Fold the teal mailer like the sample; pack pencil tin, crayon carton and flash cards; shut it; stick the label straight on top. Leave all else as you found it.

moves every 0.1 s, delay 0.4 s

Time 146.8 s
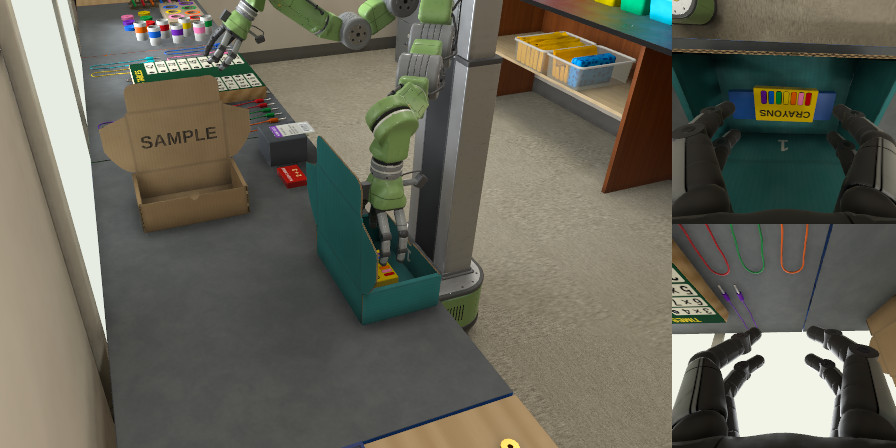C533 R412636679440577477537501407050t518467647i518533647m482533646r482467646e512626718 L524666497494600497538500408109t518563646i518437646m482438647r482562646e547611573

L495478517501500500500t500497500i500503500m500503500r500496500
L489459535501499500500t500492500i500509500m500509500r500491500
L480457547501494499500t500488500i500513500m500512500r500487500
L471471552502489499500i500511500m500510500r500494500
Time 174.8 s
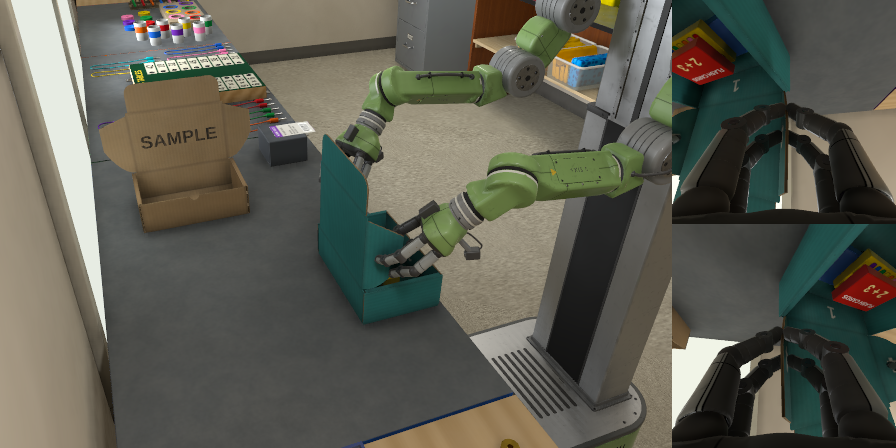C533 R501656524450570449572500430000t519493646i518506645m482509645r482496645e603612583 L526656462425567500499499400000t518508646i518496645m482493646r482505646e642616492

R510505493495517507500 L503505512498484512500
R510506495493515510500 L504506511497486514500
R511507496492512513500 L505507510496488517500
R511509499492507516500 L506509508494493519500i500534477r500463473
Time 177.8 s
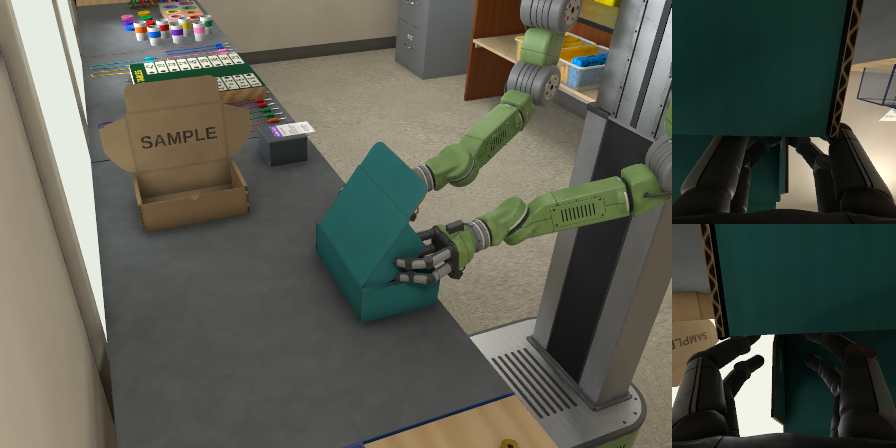C533 R510665521409523466534497406048t519467646i518531646m482532647r482467646e617622594 L531665470410513458542503409000t518507646i518496646m482493646r482505646e657624493

R529483508508497499500
R526471503518493498500e511487526
R525464500524490496500
R525464499525490496500
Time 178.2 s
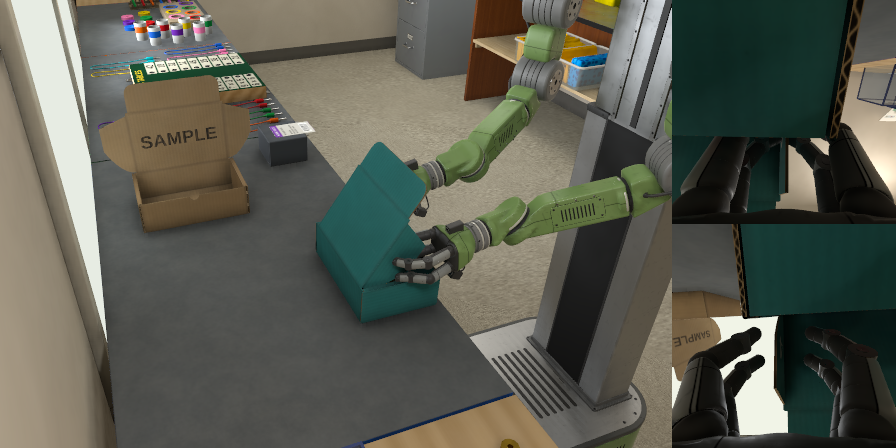C533 R517663524409523466534497406048t519468646i518532646m482532647r482468646e621620600 L531665470410513458542503409000t518507646i518496646m482493646r482505646e657624493

R522464496524489495500 L501500500499500502500
R516465492524488494500 L501502500498500504500
R510466486523487493500 L502504500498500505500
R505468482522486491500 L502504501498501505500
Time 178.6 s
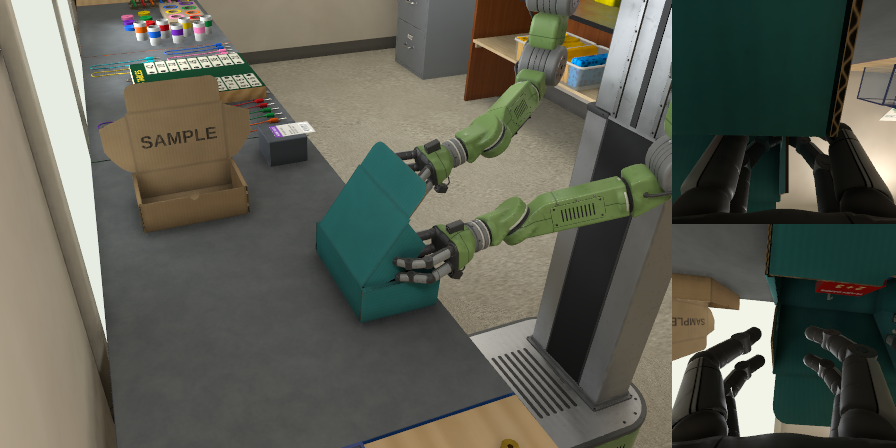C533 R529653527412533465542515410048t519468646i518532646m482532647r482468646e626615611 L531665470410513458542503409000t518507646i518496646m482493646r482505646e657624493

R501469478521486490500 L502503500497501505500
R499470476521485490500 L502503500497500505500
R497470475521485489500 L502503500498500506500
R496471476521485489500 L502504500498500506500
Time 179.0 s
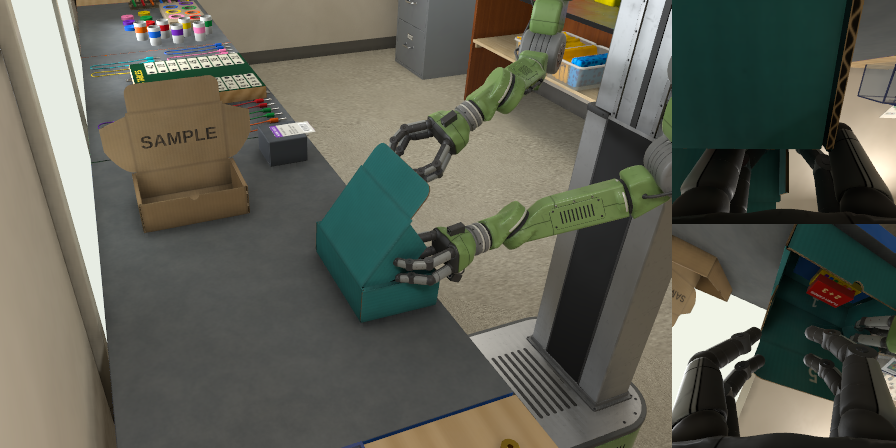C533 R537639524422552465558540429048t519468646i518532646m482532647r482468646e624609612 L532665471410509458542503409000t518507646i518496646m482493646r482505646e656624493

R495475476520484489500
R493481475519484489500 Li500538473m500542466
R489489475518483489500
R485496475516481488500
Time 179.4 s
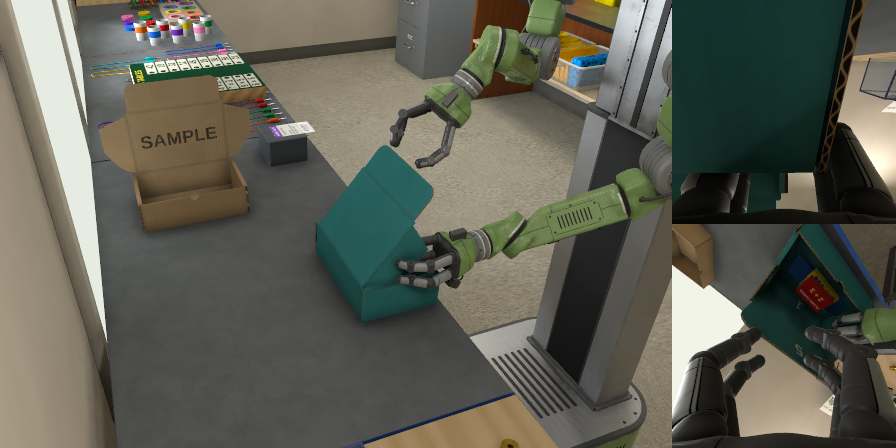C533 R537627514438572469577548457048t519468646i518532646m482532647r482468646e615607595 L532666471409502459541503409000t518507645i518495646m482493646r482505646e654624493

R482504475515480488500
R480511475514480488500
R480515474513480488500
R481515475512480488500
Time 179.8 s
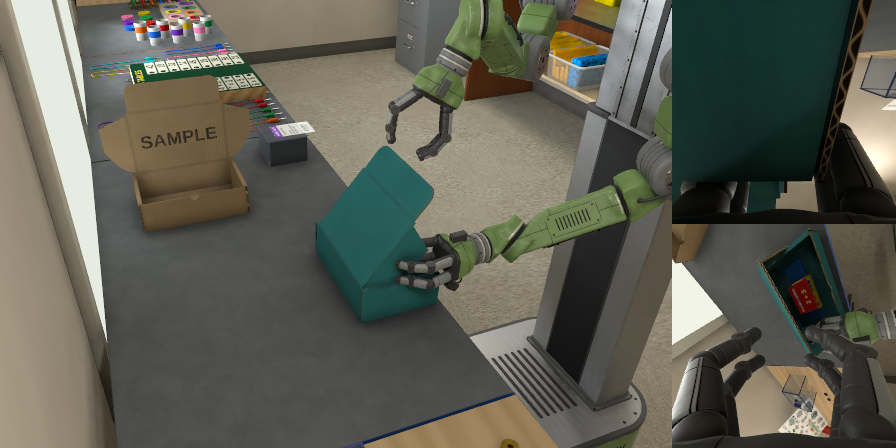C533 R535619504456587479590543490048t519468646i518532646m482532647r482468646e601599573 L532667471409500459541503409000t518507645i518495646m482493646r482505647e654625493

R494515486508486492500 L502502501
R510516500
R521519508500499499500 L503501501t501470480m500542465
R522519510
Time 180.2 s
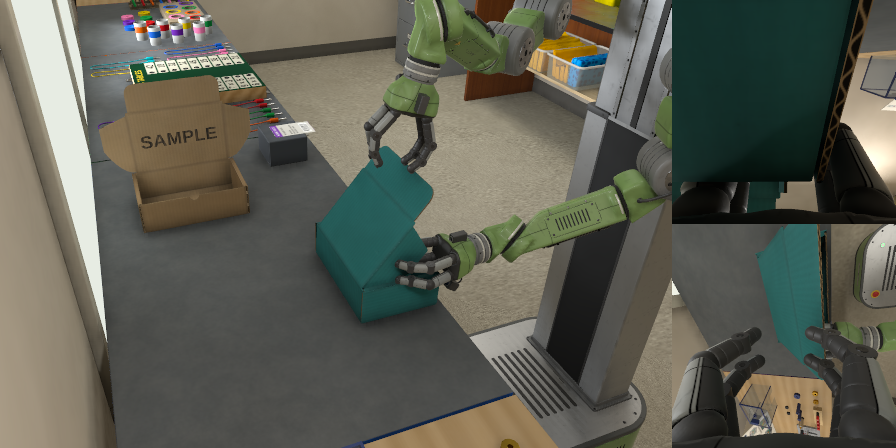C533 R527623493477597489594524525048t519468646i518532646m482532647r482468646e586590556 L532667471409500459541503409000t518507645i518495646m482493646r482505647e654625493

R518523508501500497500
R512527505502500496500 L501502500499500502500
R506531503503500494500 L500502499500500500500
R501533501503501494500i500504501m500504501 L500500499501500498500
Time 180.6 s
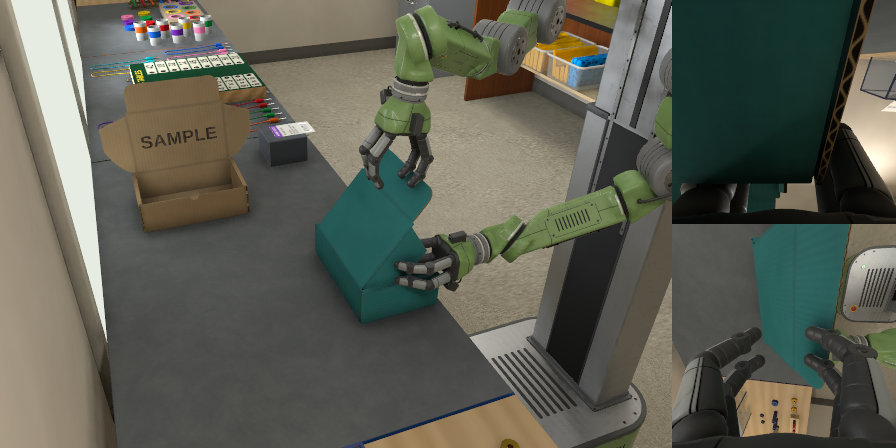C533 R528630491486599494591515538048t519468646i518532646m482532647r482468646e583589553 L532667471409500459541503409000t518507645i518495646m482493646r482505646e654625493

R492528497503501493500i500505502 L500498499501500497500
R484522494503500492500i500506502m500506502 L500497500501500497500
R486512495502500495500i500501500m500506502 L500496500t501473483i499535478m499539469r499461470
R494506498 Lt501470480i499538474m499542465r499457465
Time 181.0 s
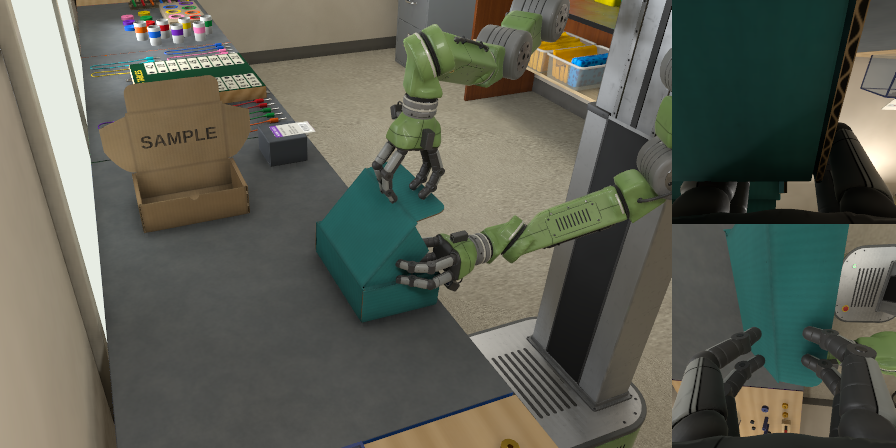C533 R534639493491600496592509538044t519468646i518528645m482528645r482468646e585592555 L532667471409500459541502409000t517507645i518495646m482493646r482505646e654625493

R500503501i500497499m500501501
Rm500499500
Ri500496500
Ri500498500m500499500
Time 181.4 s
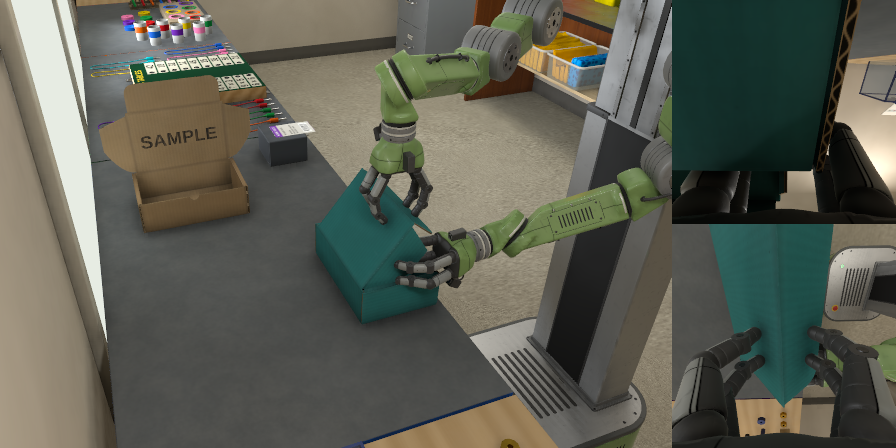C533 R529647491502600500592498539051t519468646i518535647m482534647r482468646e578591549 L532667470409506459541502409000t518507645i518495646m482493646r482505646e656624493

Rt500505500i500492499m500492499r500508499 Lt500481489i500525486m500529481r500471481
R500503502t500506499i500491498m500490498r500509498 Lt500497499i500505499m500506498r500494498
R500503503500500501500 L509498505t500501500i500499500m500499500r500501500
R501503503499500502500i500492499 L528497515t500501500i500499500m500499500r500501500
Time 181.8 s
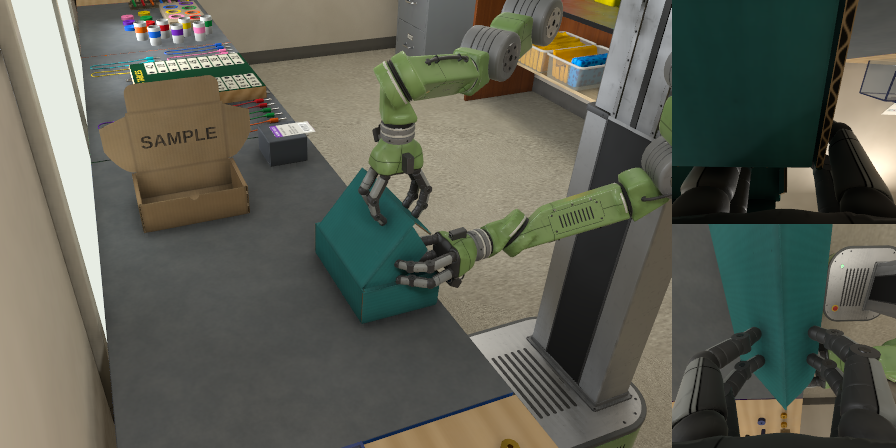C533 R529647491502600500592498538051t519468646i518535647m482535647r482468646e578591549 L532666470409505459541502409000t518507645i518495646m482493646r482505646e656624493

R502503503i500494500 L545496522500498500500t500501499i500498499m500498499r500501499
R502502502500500501500t500502500i500496500m500494499r500503500 L554496521502497498500t500501499i500498499m500498499r500501499
Rt500501500i500498500m500497500r500501500 L548494510504495493500t500508500i500491500m500492500r500508498
R500502501t499500500i500501500m500499500r500500501 L533493491508491486500t500509501i500489501m500491500r500511499
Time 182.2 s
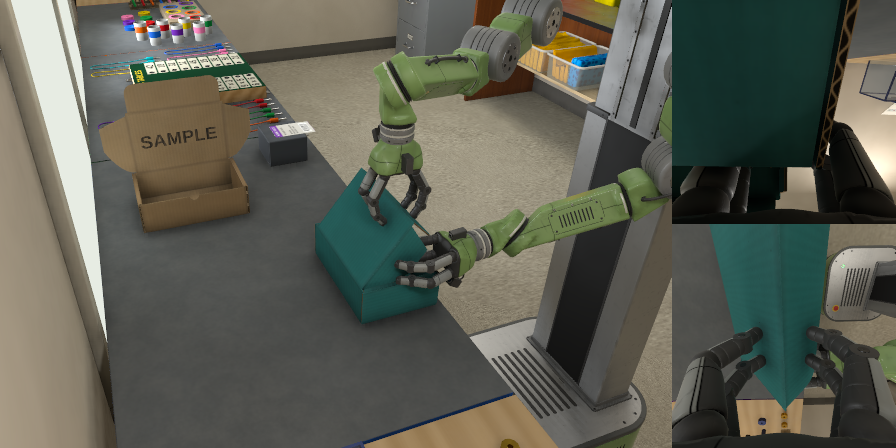C533 R529648491501600500592499539046t519470646i518532646m482533646r482470646e578591549 L533666471409505459541502409000t518509646i518494647m482492647r482507648e657624493

L519493477510489480500t500507501i500490501
Rt500499500i500501500m500500501r500499500 L509492472512490477500
L501492472514493478500
Rm500499500r500498500 L489493473515498480500
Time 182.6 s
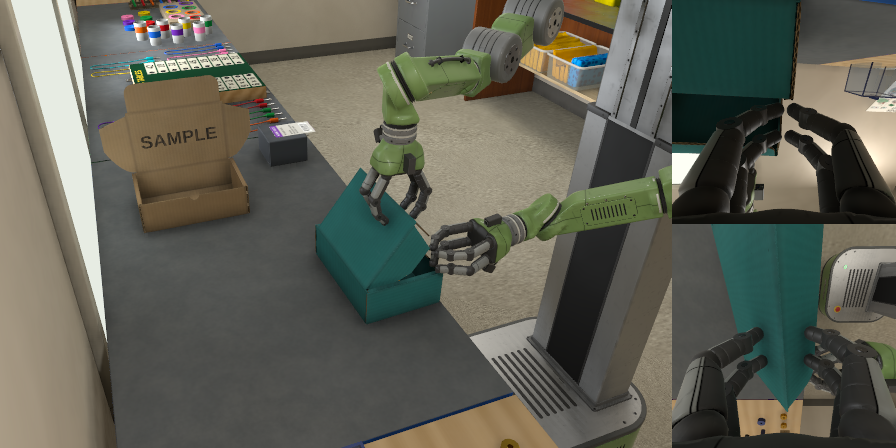C533 R530648491500600500592500539045t519470646i518531646m482532646r482471646e579592550 L552664478411511456545503411004t518512646i518491646m482489646r482510647e672620485

Rr500499500 L479495474516504482500
L470496477518508485500e453511520
Rt500501500i500498500m500497500r500502500 L464496479519511487500e440512505
Rt500502500i500496500m500495500r500504500 L459497479520513487500r500499500e428508488
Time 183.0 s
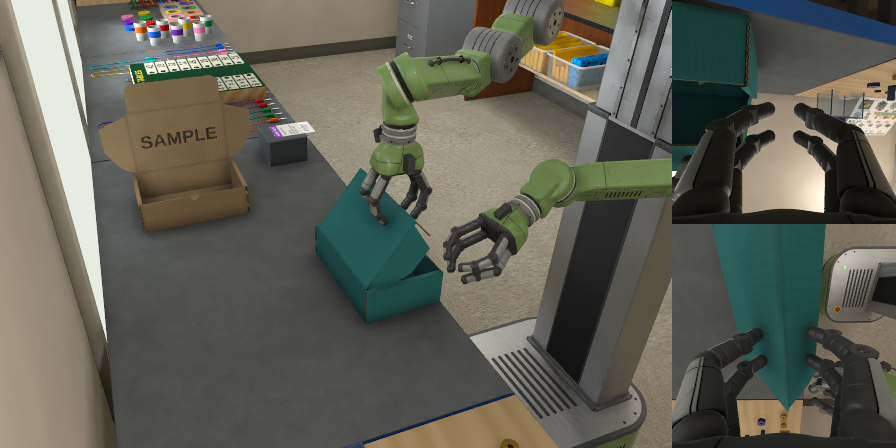C533 R529648491500600500592500539047t518469646i518533646m482534647r482471646e579592550 L558662466426544449558503418021t518518646i518482647m482482646r482519646e678617490

L457497479521514487500e421501472
Ri500497500r500502500 L455500481521513487500
Ri500498500m500497500 L454503484522512488500
Rt500499500i500499500m500498500r500499500 L453509495522510492500
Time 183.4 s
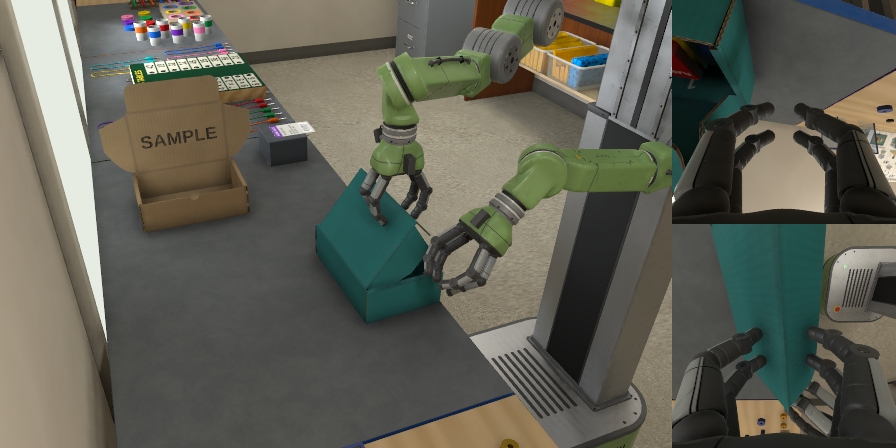C533 R530648491500600500592500539048t518469646i518533646m482534646r482470646e579592550 L547662456435570470552511415021t518518647i518481647m482482646r482520646e661620499

Rm500499500 L452516506521507496500
R502503502499500502500i500499500r500498500 L454522516520505499500
R503505503498500505500t500499500i500501500 L457524521518503501500
R504506503498500506500m500499500 L471522525512501501500
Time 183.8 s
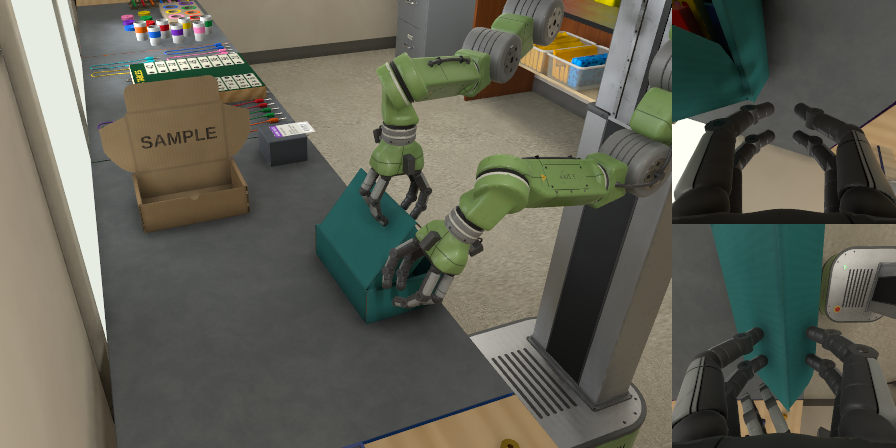C533 R529648491500600500592500539046t518470646i518533646m482533647r482472646e579592550 L528663449446584505539530413021t518519647i518481647m482482646r482519646e628618484

R505507503497501506500 L487517527506500500500
R506510504496501510500i500498500m500497500r500498500 L500513523502500500500
R508513505494500514500 L507507516
R508515504494500516500i500497500m500496500 L507503509
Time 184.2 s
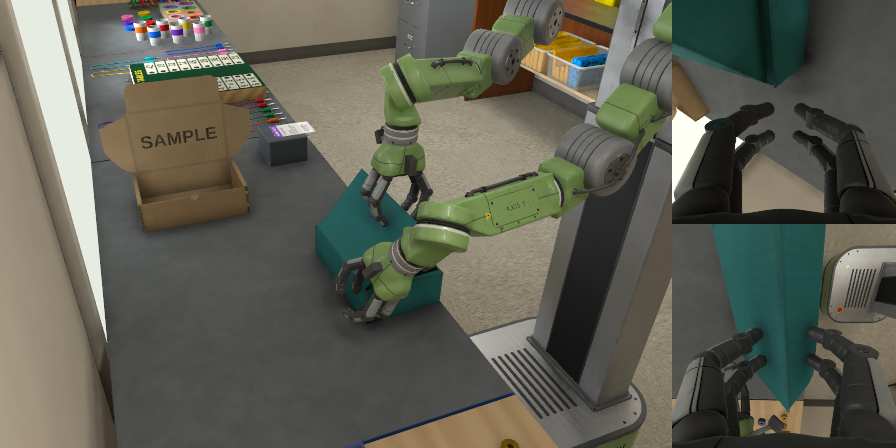C533 R530649491497600498592503539048t518469646i518533646m482534647r482470646e581594552 L508671453450580534532553422021t518519647i518481647m482482646r482519646e606609471

R507516504494500516500i500497500
R506517503493500516500
R505517503493500516500t500500501m500497500
R503511503495500511500
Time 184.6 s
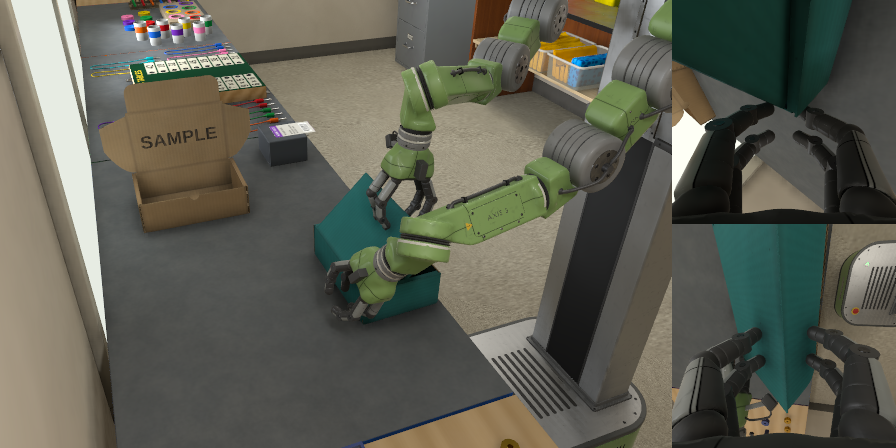C533 R532652492484598493591517538049t518468646i518534646m482534646r482468646e588600558 L506676462450578538532557425021t518519647i518481647m482482646r482519646e604609472

hold
R499501500i500498501 Lt500501500
R499501500t500500499
R499501500500501501500
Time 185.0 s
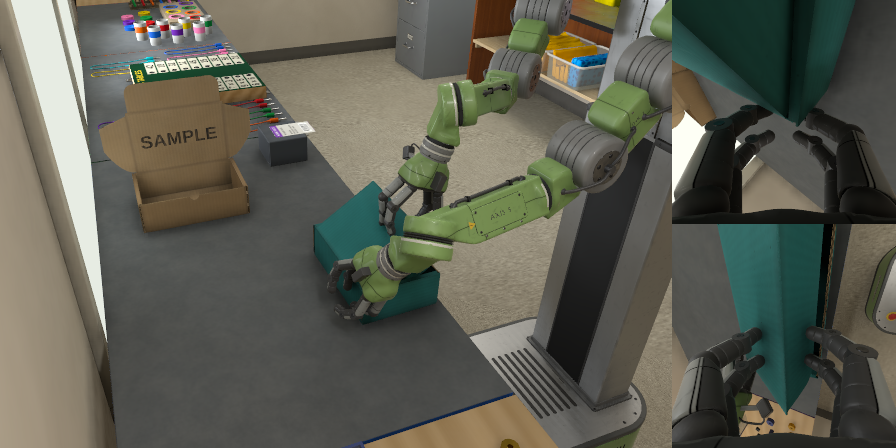C533 R534658493463592484584540536047t518468646i518532646m482532646r482468646e598608568 L506676463450578538532557425022t518519647i518481647m482482646r482519646e604609473

hold
R501504501498499504500i500499500m500498501
R502508502497498508500
R503511503496499509500
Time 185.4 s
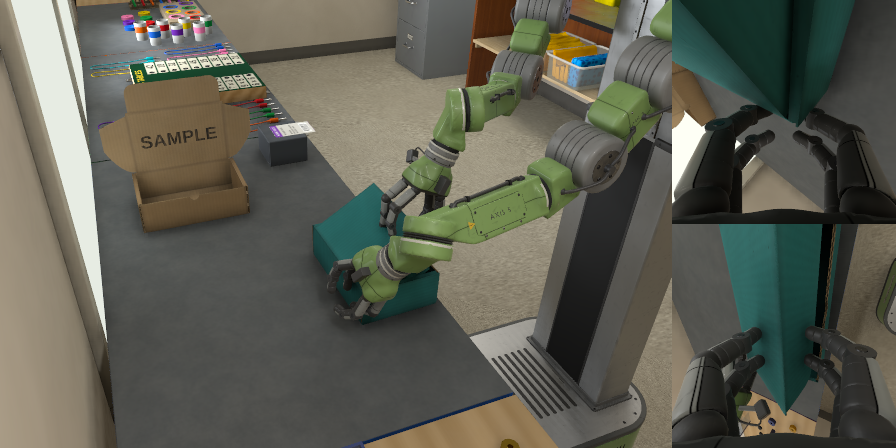C533 R534659493460590482583544535047t518468647i518531647m482532646r482468646e600609570 L506676463450578538532557425022t518519646i518481647m482482646r482519646e604609473

R503511503496500508500m500499500
R504509503498500504500i500500499
R505506502501500499500t500501501 Lt501499501
R505505503502500496500r500501501
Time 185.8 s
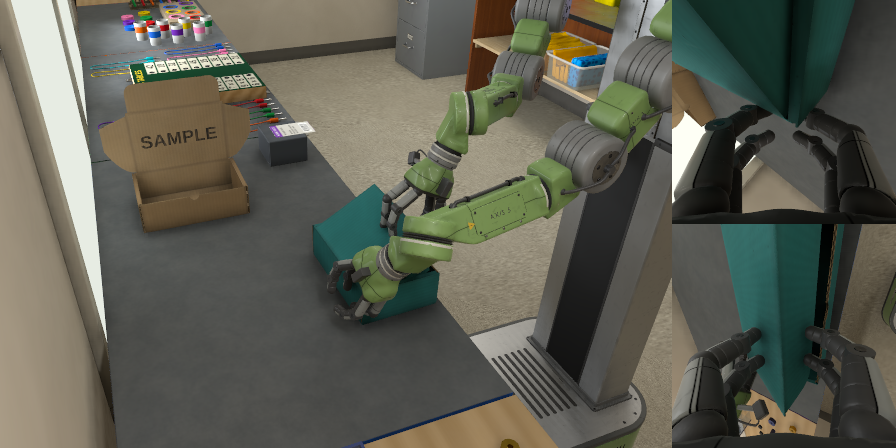C533 R535661494456588481580548535047t518468646i518531647m482531647r482468646e601610573 L506677463450578538532557425022t518519646i518481647m482482646r482519646e604609473

R505505503502500495500m500499500 Lt501499500
R504503502501500496500i500499500r500504500
Rt500504500
Rt500505499i500500501m500500499r500505499
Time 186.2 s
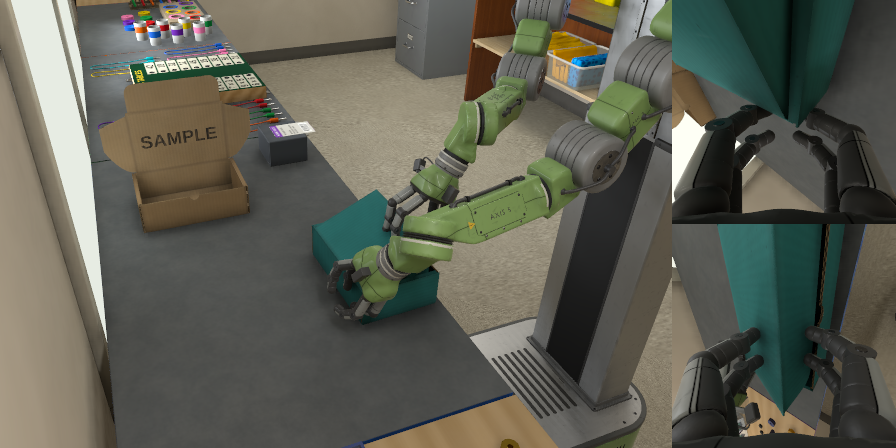C533 R536664494451585478577553534050t518466647i518532646m482532647r482466646e604612576 L506677463450578538532557425022t518520647i518481647m482482646r482519646e604609473

Rm500501500 Lt499500500
R501502501t500505499
R501503502502500496500r500504500
R501503503504500492500t500504499r500504500
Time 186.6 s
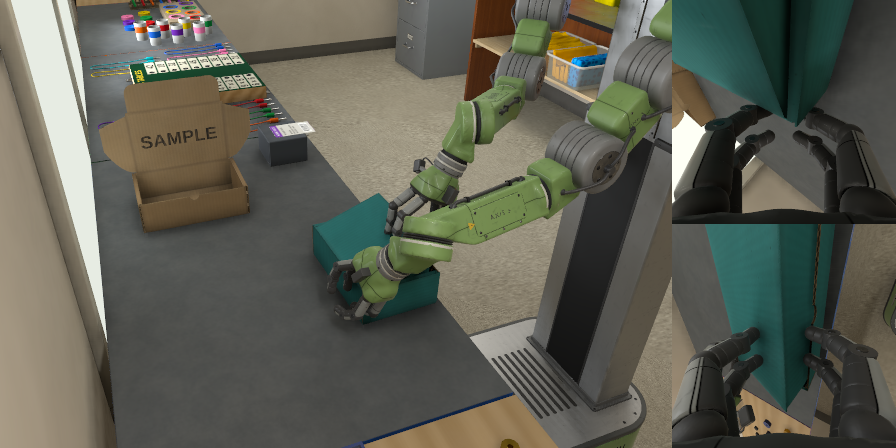C533 R537665495456587480580549535049t518466647i518531646m482531647r482466647e603612575 L506677463450578538532557425021t519519647i518481647m482482646r482519646e605609473

R501503503505500489500t500504499
R502505504505500488500
R502504503505500488500
R502504502506500488500
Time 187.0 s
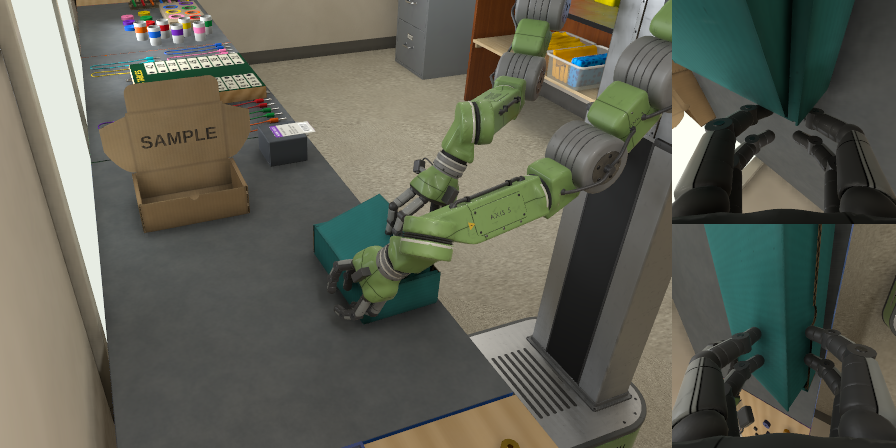C533 R538666495457588481581547536048t518468647i518532647m482532647r482468647e603611574 L506677463450578538532557425022t518519647i518481647m482482646r482519646e605609473

R502505501506500488500t500501500r500504499
R501506501505500488500t500498500
R501508501505500488500 L502492496
R501509502505500489500t500497500 L505482490
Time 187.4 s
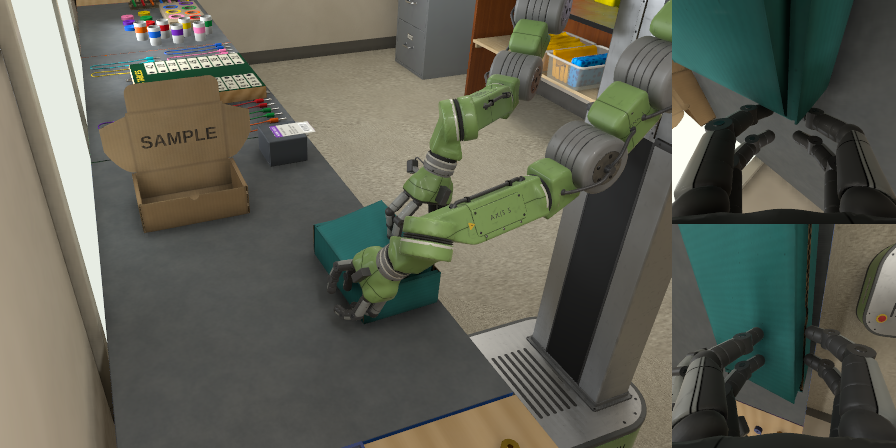C533 R538667496472595487587531539045t518470646i518532647m482532647r482468647e598609569 L506677463450578538532557425022t518519647i518481647m482482646r482519646e605609473

R501507501503500492500 L508475489
R501502501 L511473491
R505491505500500501500t500499501 L512473492
R507474509499500504500r500502501 L512473493
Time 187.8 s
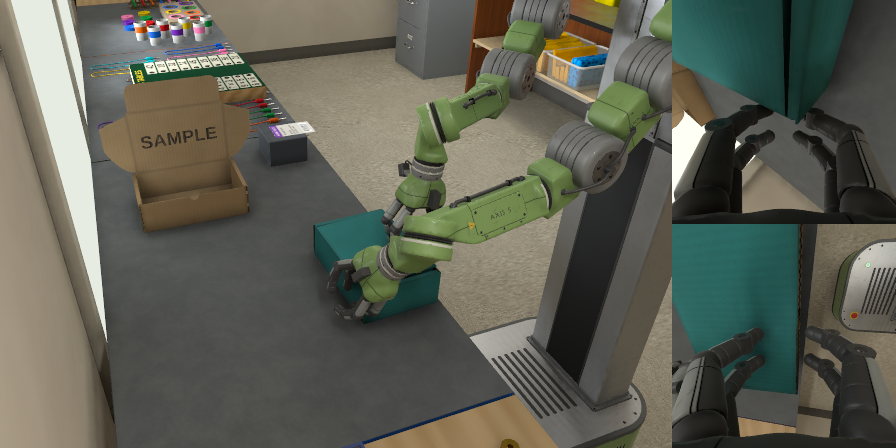C533 R539670496488599495591513540046t518470646i518532647m482532647r482468646e592606562 L507676462450578538532557425022t518519647i518481647m482482646r482519646e605609473

R505460512497500508500r500499501 L512473494
R501458516495500511500r500497501 L512473494
R499469513496500509500r500497500 L509480496
R499485506 L504491498
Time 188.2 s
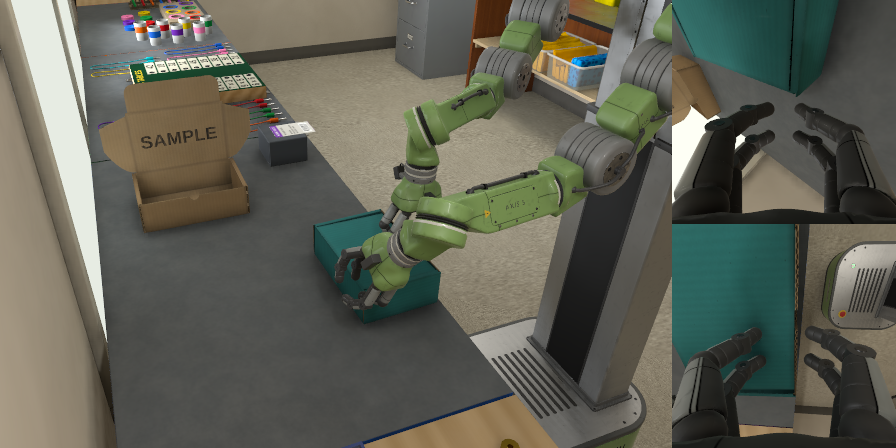C533 R540670497495600497591506540047t518468646i518532647m482532647r482470646e590605561 L511665457450578538532557425022t518519647i518481647m482482646r482519646e609610472

hold
hold
hold
R501499501500500501500
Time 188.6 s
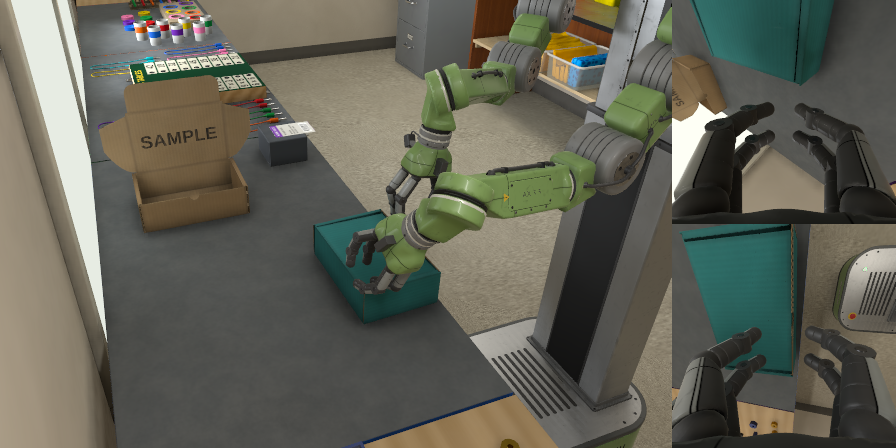C533 R540655502482598491590520540048t518468647i518532647m482532647r482469647e597604569 L515655455450578538532557425022t518519647i518481647m482482646r482519646e612610472

L502498502
R502499502 L502498503
hold
hold
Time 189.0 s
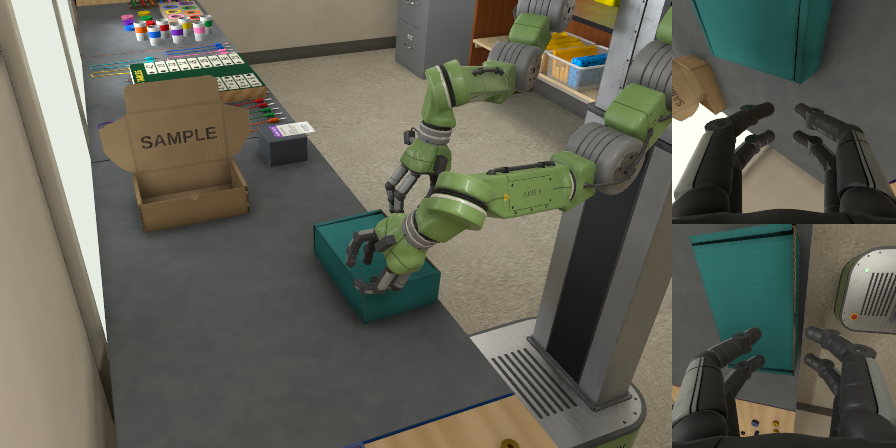C533 R540654502482598492590520540048t518468647i518532647m482532647r482468647e597604569 L515655454450578538532557425022t518519647i518481647m482482646r482519646e611609472

hold
B500499500
B500495500
B499487500
